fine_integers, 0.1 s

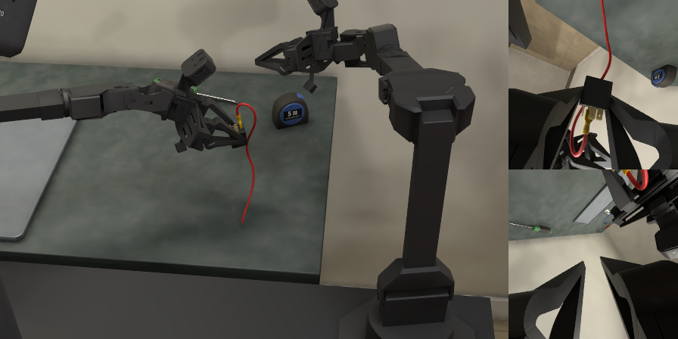R 457 -214 283, 26 92 -31, -86 36 35, 20. L 374 -175 184, 28 -80 -53, 93 37 -7, 27. Camera -730 -370 1054, 75 11 -65, 13 -99 -3
45707,-21369,28277,-9125,18390,11049,1991,37436,-17529,18429,12157,18626,-7575,2693

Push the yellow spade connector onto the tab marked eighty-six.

45706,-21366,28269,-9118,18401,11057,1989,37412,-20086,17381,11094,18842,-6952,2296
